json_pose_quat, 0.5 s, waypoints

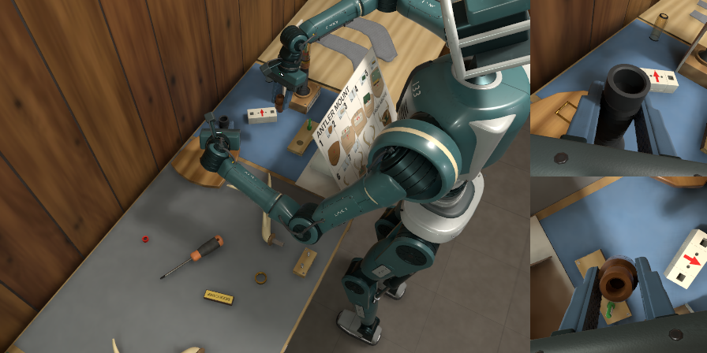R 509 10 189, 3 26 -97, 99 -12 0, 32. L 606 167 166, 48 -77 -41, -85 -53 1, 30. Base. Camera -32 837 1187, 34 -47 -82, -82 -58 -1
{"right": {"position": [0.509, 0.010, 0.189], "rotation": [0.087, -0.741, -0.659, -0.097], "gripper": 0.032}, "left": {"position": [0.606, 0.167, 0.166], "rotation": [0.265, 0.735, -0.405, 0.475], "gripper": 0.030}, "base": [0.000, 0.000, 0.000]}

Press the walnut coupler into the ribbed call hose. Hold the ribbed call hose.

{"right": {"position": [0.522, 0.014, 0.184], "rotation": [0.069, -0.848, -0.513, -0.112], "gripper": 0.000}, "left": {"position": [0.569, 0.084, 0.120], "rotation": [0.347, 0.650, -0.529, 0.420], "gripper": 0.000}}
